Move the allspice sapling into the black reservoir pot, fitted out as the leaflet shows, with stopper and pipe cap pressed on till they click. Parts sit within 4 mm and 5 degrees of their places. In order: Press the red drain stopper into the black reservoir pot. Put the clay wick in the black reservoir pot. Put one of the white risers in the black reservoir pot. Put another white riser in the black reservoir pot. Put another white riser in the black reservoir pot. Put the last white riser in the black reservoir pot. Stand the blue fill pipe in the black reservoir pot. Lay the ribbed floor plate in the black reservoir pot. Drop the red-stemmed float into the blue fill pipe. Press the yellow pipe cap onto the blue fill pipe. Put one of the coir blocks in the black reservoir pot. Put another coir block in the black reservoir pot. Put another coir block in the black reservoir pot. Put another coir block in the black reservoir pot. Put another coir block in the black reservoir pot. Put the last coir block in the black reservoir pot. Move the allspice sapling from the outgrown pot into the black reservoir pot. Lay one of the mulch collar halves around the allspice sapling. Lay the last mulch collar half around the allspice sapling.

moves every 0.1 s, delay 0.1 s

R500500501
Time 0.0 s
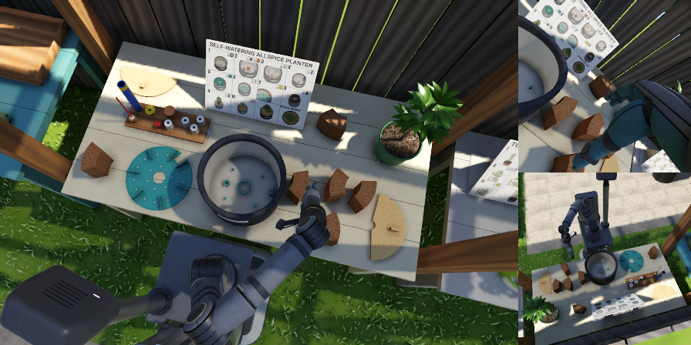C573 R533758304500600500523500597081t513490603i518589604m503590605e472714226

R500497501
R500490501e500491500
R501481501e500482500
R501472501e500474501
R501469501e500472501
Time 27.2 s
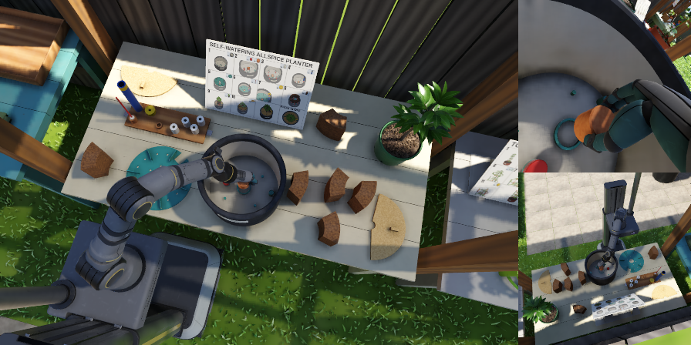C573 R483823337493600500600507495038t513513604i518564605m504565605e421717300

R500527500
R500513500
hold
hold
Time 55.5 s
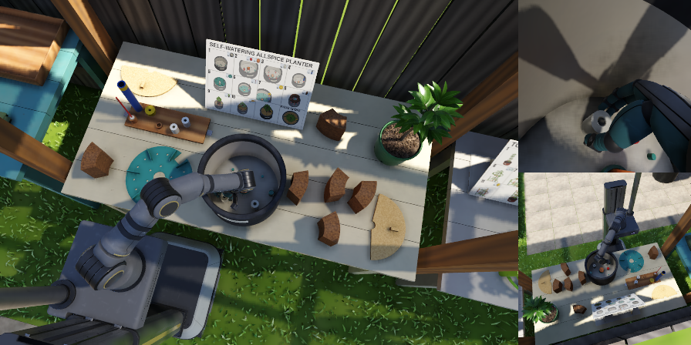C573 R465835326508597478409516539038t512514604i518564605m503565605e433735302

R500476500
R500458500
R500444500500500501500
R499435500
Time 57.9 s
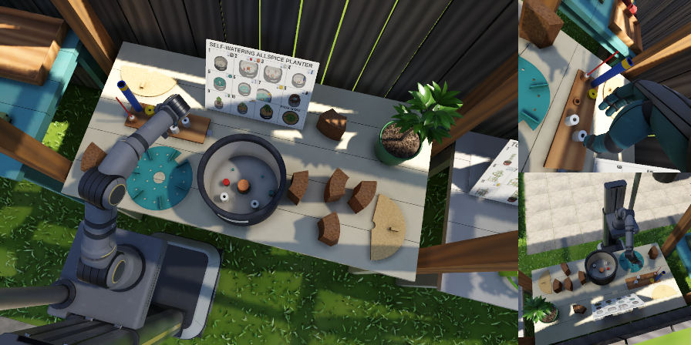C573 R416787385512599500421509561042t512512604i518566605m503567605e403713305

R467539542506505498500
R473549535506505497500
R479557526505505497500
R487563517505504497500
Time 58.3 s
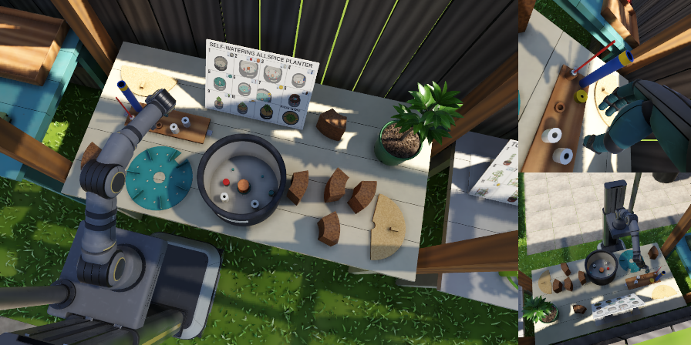C573 R406802398514599505425508565042t512512604i518566605m503567605e399722313

R493566509504503498500
R498561504504502498500
R501550501
R501534500
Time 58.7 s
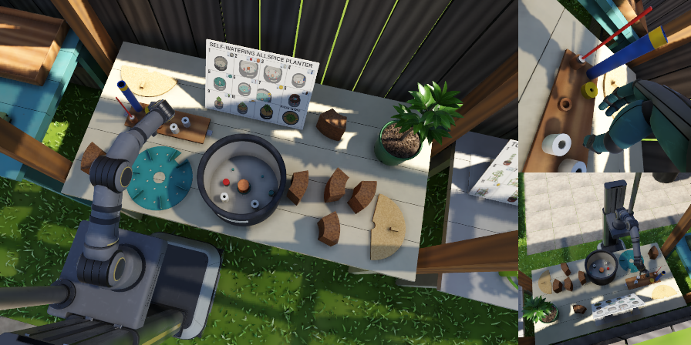C573 R404822401516598508427507568042t512512604i518566605m503567605e401731317

hold
hold
hold
hold
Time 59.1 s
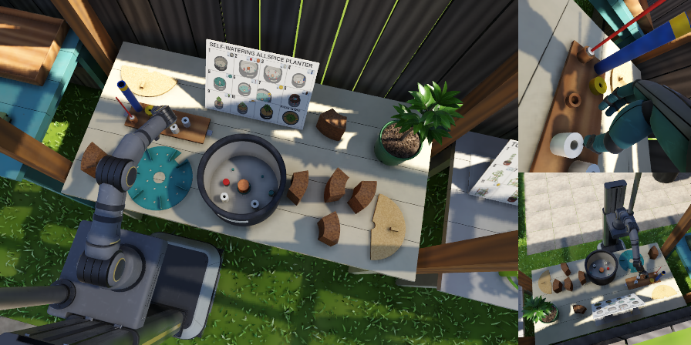C573 R404826401517598509427506568042t512512604i518566605m503567605e402734318

R507504494
R514509489
R518515486499501500500e509503499
R517519487e509507501
R511520492e507510502
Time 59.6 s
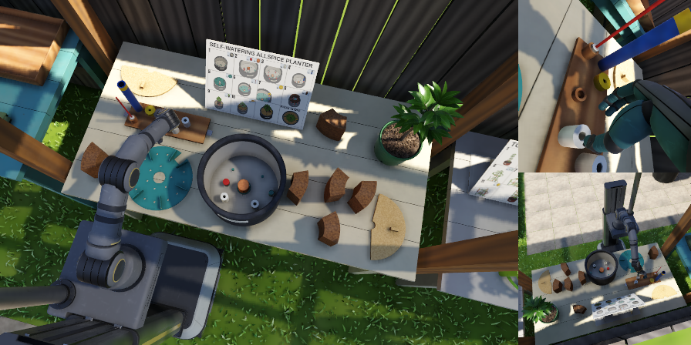C573 R408830398517598508427507568042t512512604i518566605m503567605e405734318

R506519495t500503500i500497500m501497500e506511503
R503513498t500506500i500495500m501495500e502508502
R501507499m500495500
Rt500505500i500495500m500495500
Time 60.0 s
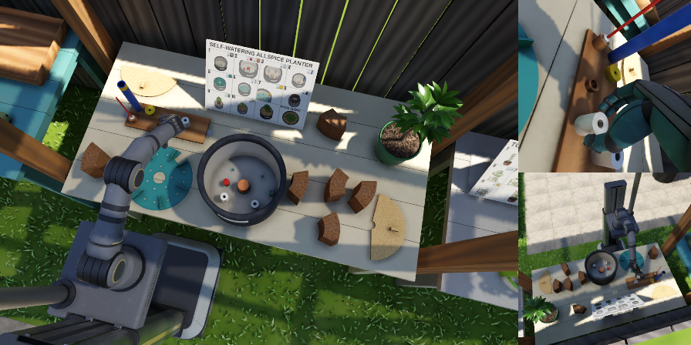C573 R410836396517598508427507568035t512516604i518563605m504564605e406737319

R500501500t500504500i500495500m500495500
Rt500504500i500495500m500495500
Rt500504500i500495500m500495500
Rt500499500i499500500m500495500
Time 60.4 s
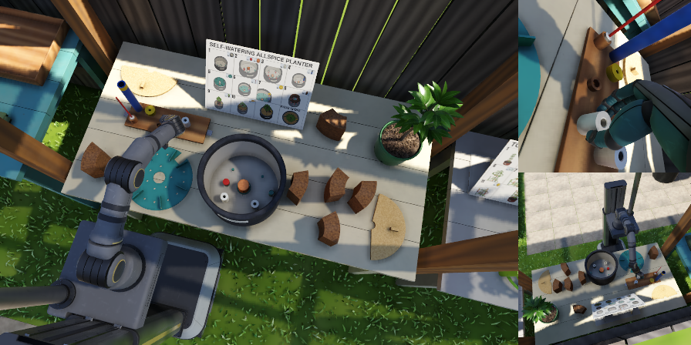C573 R410836396517598508427507568026t512519605i518558605m504558605e406738319

Rt500502500i500498500m500499500
Rt501508498i500495499m500499499
Rt501514497i500492498m500498499
Rt501511498i499494499m500498499
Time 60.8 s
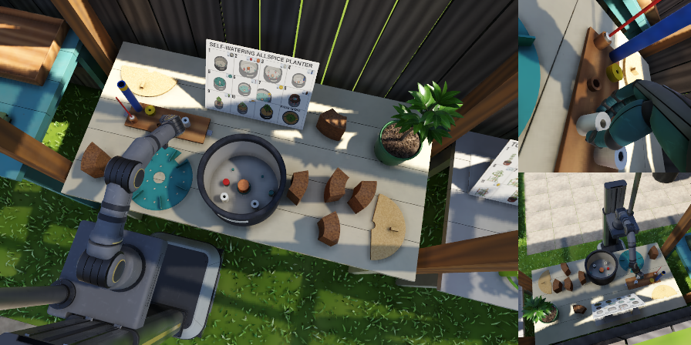C573 R410836396517598508427507568025t513520605i518557606m503557605e406738319

Rt501511498i499493498m500497499
Rm500496499
Ri500492498
hold
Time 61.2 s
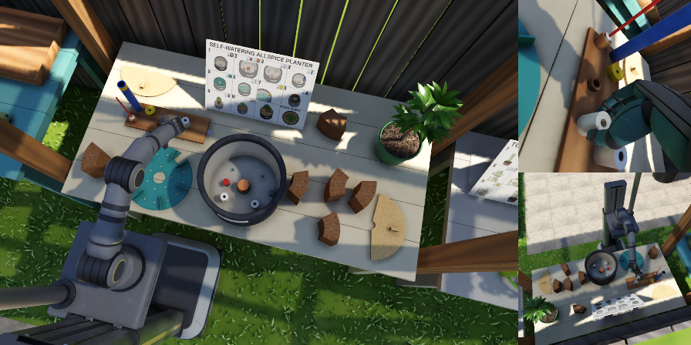C573 R410836396517598508427507568024t512521605i518557605m503557605e406738319

Rt501512497
R500491500
R500477500i499492498
R501459500
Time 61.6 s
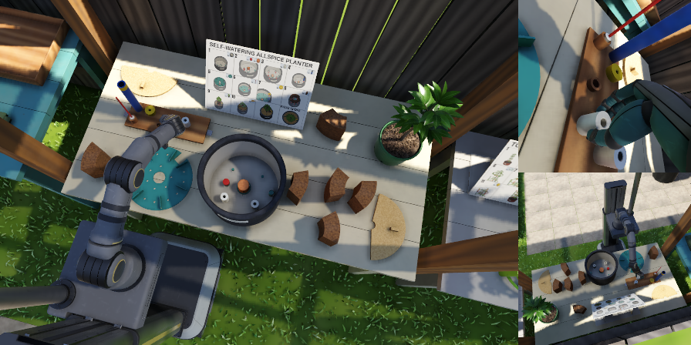C573 R410834396517598508427507568024t512521604i518557605m503556605e406736318

R501445500t501512497i499491498
R500436500t501513497
R501431499i500490497m500496498
R503430498500501501500t501514496
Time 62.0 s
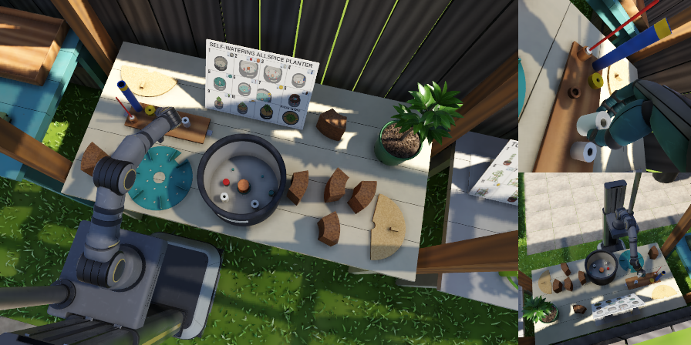C573 R410814396517598508427507568023t512521604i517557606m503556605e403724313

R507431495500502501500
R515434492500505501500
R525439486500508500500
R536449480499510500500e499476478
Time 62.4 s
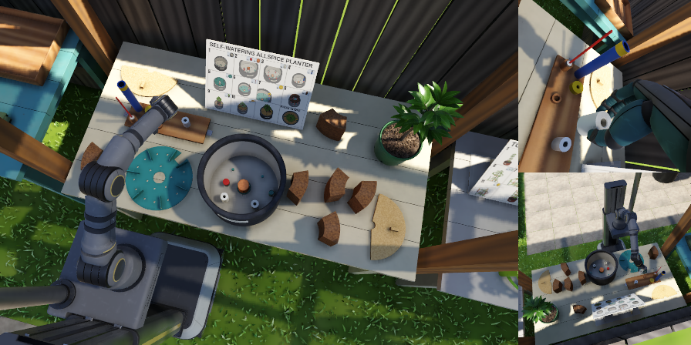C573 R414792394517598508431506572023t512521604i518557605m503556605e401714306

R547460475499511500500e503480479
R554473471500512501500e508485482
R558484468500512500500
R560491467500512500500
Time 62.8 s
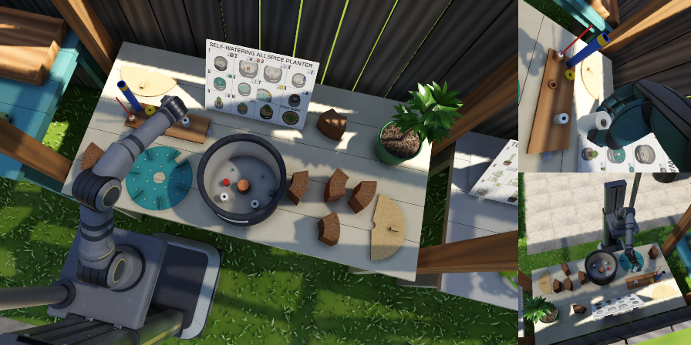C573 R431781385517598505441506580023t512521604i518557605m503556605e403708300

R560496467500512500500
R561498467500512500500
R561499467500512500500
R561498467500512500500
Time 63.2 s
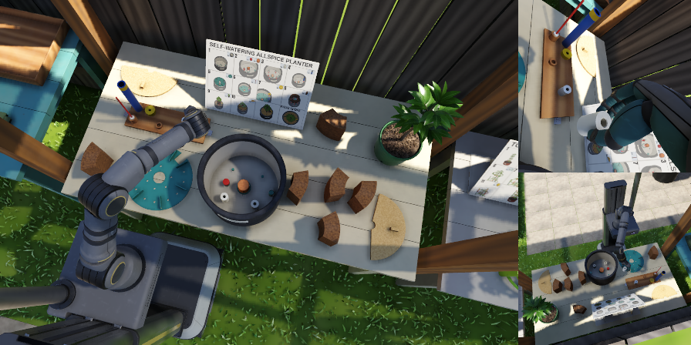C573 R451780374518598503452506588023t512521604i518557605m503556605e409707296

R562499466500512500500
R562499466500512500500
R561500466500512500500
R560502467500512500500
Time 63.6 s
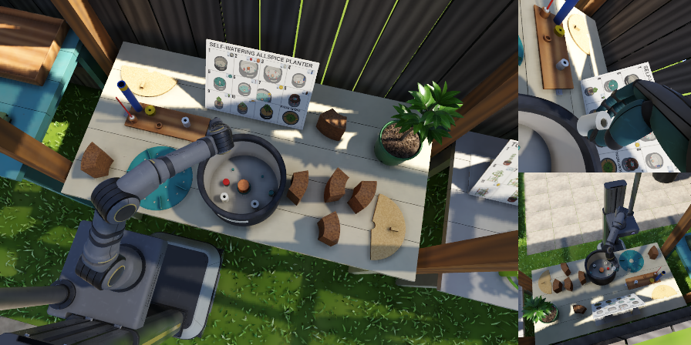C573 R471780364518598501465506593023t512521604i518557605m503556605e416709294

R560508467501512500500
R557517469501512500500e526520500
R552529471501512499500
R543542477500511499500
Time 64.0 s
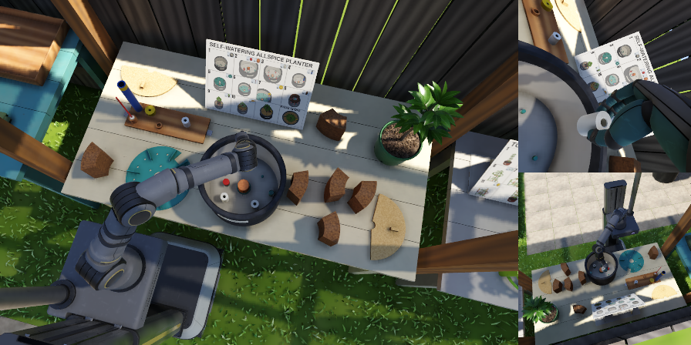C573 R491785353517599499478505597023t512521604i518557605m503556605e425715294

R533553482500510499500
R522562489500508500500t503514497m501496499
R512566494
R505568497
